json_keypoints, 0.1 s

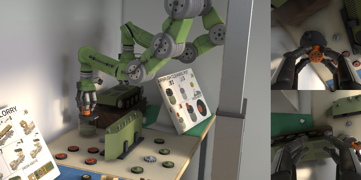R 415 -167 241, 0 0 -100, 20 98 0, 42, tips 18 -29 147, 18 29 147, -18 29 147, -18 -29 147. L 544 44 133, 0 1 -100, -83 55 0, 17, tips 19 16 146, 18 -17 145, -18 -17 146, -18 17 145. Base. Camera -172 1569 639, 29 -93 -24, -95 -31 4
{"right": {"points": [415.3, -166.8, 361.3, 409.1, -196.8, 241.2, 421.2, -136.3, 241.3], "thumb": [18.4, -29.0, 146.8], "index": [18.4, 28.8, 146.7], "middle": [-18.4, 28.8, 146.8], "ring": [-18.4, -28.8, 146.7]}, "left": {"points": [544.0, 43.5, 253.5, 528.6, 54.5, 133.5, 559.6, 34.1, 133.4], "thumb": [18.8, 16.3, 145.5], "index": [18.4, -16.8, 144.9], "middle": [-18.4, -17.3, 145.5], "ring": [-18.4, 16.7, 145.4]}, "base": [0.0, 0.0, 0.000]}

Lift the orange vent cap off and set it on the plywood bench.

{"right": {"points": [415.4, -167.0, 361.2, 409.2, -197.1, 241.2, 421.4, -136.3, 241.3], "index": [18.4, 28.6, 146.4], "middle": [-18.4, 28.6, 146.4], "ring": [-18.4, -28.6, 146.4]}, "left": {"points": [544.4, 43.9, 253.3, 533.5, 44.8, 133.3, 555.5, 42.4, 133.3], "thumb": [18.1, 6.2, 141.6], "index": [19.4, -3.8, 139.9], "middle": [-18.4, -2.1, 139.5], "ring": [-17.9, 1.2, 139.4]}, "base": [-0.1, -0.1, 0.000]}
